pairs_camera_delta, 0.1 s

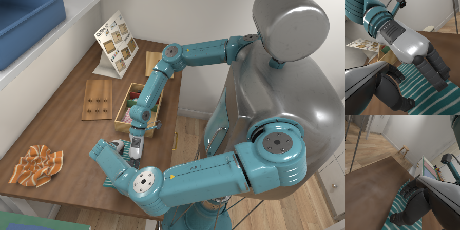R -156 206 945, -14 70 70, -12 69 -71, 56, tips 15 11 124, 21 82 126, 4 82 125. L -236 191 943, -13 70 70, -9 69 -72, 56, tips 15 -11 124, 21 -82 125, 4 -82 125. Base. Camera 853, 14 -70 -70

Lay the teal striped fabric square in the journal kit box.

R: position x=-1 y=+4 z=+4 rotation rx=-0.3 ry=-0.2 rz=-0.6 grip=+1 thumb thumb_x=+0 thumb_y=+0 thumb_z=+0 index index_x=+0 index_y=+0 index_z=+0 middle middle_x=+0 middle_y=+1 middle_z=+0 | L: position x=-1 y=+4 z=+4 grip=-1 thumb thumb_x=+0 thumb_y=+0 thumb_z=+0 index index_x=+0 index_y=+0 index_z=+0 middle middle_x=+0 middle_y=+0 middle_z=+0 | base forward=+0 left=+0 turn_left=+0.0
